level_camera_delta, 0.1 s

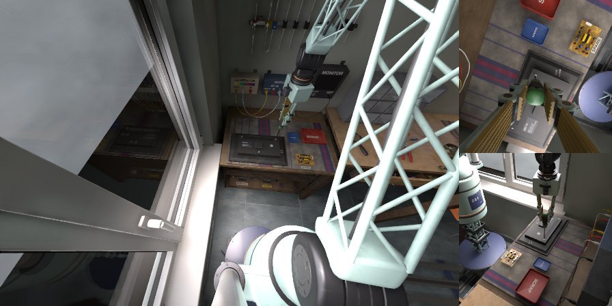R 315 635 639, 0 100 0, 17 0 -99, 31. Camera 882, 0 84 54, 100 0 0

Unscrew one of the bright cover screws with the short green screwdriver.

R500500499500541500470
